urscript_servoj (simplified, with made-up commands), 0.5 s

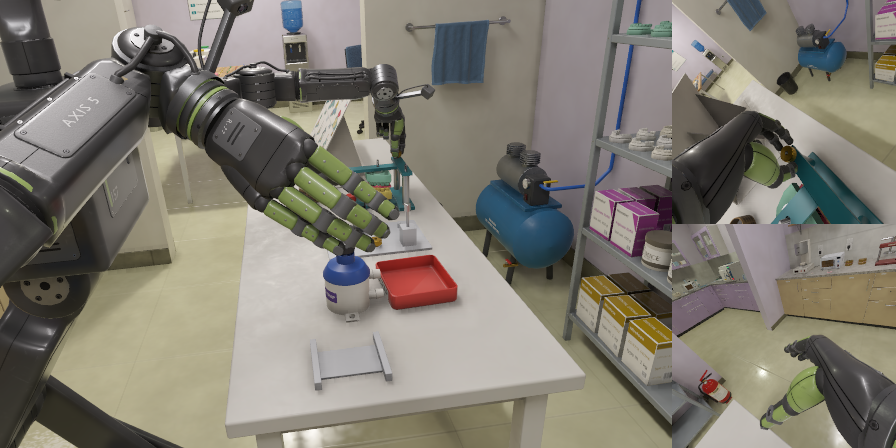R joints 93 80 -61 142 55 -106 141, 418 -344 328, 73 18 -66, 24 -97 0, 96, tips 15 -12 123, 21 106 124, 4 106 125, -13 107 122, -28 104 102. L joints 88 36 -90 41 53 -79 79, 653 482 120, 0 1 -100, -34 -94 -1, 26, tips 16 -26 124, 26 -66 126, 3 -68 125, -10 -41 62, -21 -41 56. Torso joints 434. Base. Camera 355 -784 497, 9 91 -41, 99 -13 -6
right: servoj([1.6225, 1.3889, -1.0729, 2.4833, 0.9541, -1.8480, 2.4544])
right: rq_move(0)
right: set_thumb([0.015, -0.012, 0.123])
right: set_index([0.021, 0.106, 0.124])
right: set_middle([0.004, 0.106, 0.125])
right: set_ring([-0.013, 0.107, 0.122])
right: set_little([-0.028, 0.104, 0.102])
left: servoj([1.5388, 0.6364, -1.5652, 0.7171, 0.9236, -1.3836, 1.3722])
left: rq_move(185)
left: set_thumb([0.016, -0.026, 0.124])
left: set_index([0.026, -0.066, 0.126])
left: set_middle([0.003, -0.068, 0.125])
left: set_ring([-0.010, -0.041, 0.062])
left: set_little([-0.021, -0.041, 0.056])
set_torso([0.434])
set_base([0.000, 0.000, 0.0000])

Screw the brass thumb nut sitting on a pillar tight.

left: rq_move(250)
left: set_thumb([0.015, -0.044, 0.120])
left: set_index([0.020, -0.054, 0.123])
left: set_middle([0.004, -0.055, 0.123])
left: set_ring([-0.010, -0.041, 0.061])
